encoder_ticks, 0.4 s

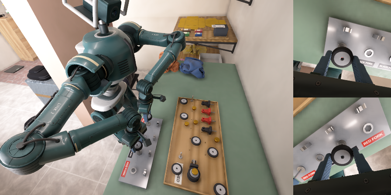R joints 95 85 -118 141 -108 76 -105, 263 -304 94, 0 0 -100, -29 -96 0, 48. L joints 95 -13 -109 101 -89 69 -63, 253 -124 94, 0 0 -100, 6 -100 0, 48. Torso joints 415. Base. Camera 451 -583 703, -28 67 -68, 94 32 -7
3129,3019,703,3650,819,2908,848,48,3131,1898,802,3201,1039,2833,1330,48,415,0,0,2048

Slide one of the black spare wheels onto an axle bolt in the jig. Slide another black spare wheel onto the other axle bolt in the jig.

3091,2999,682,3629,774,2866,863,35,3106,1888,773,3186,1015,2814,1332,35,415,0,0,2048
